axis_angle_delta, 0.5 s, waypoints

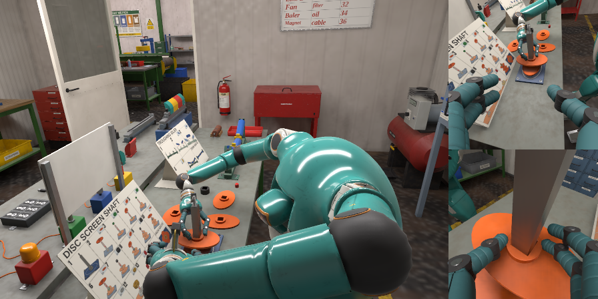R 379 -184 874, -15 86 -48, 95 26 17, 46, tips 0 -28 147, 12 39 146, -12 31 149. L 431 162 1094, -3 -88 -48, -98 13 -17, 61, tips 0 40 146, 12 -39 147, -12 -38 146. Base. Camera 386 726 1580, -12 -92 -38, -99 15 -4

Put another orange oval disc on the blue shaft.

right position: 0.2 -0.2 -0.2; gripper: 4.5; thumb: 0.0 -0.1 0.0; index: 0.0 0.1 0.0; middle: 0.0 0.1 0.0
left position: 0.0 0.0 0.0; rotation: -0.12 0.99 -0.07 0.1; gripper: 6.1; thumb: 0.0 0.0 0.0; middle: 0.0 -0.1 0.1
base: 0.0 0.0 0.0
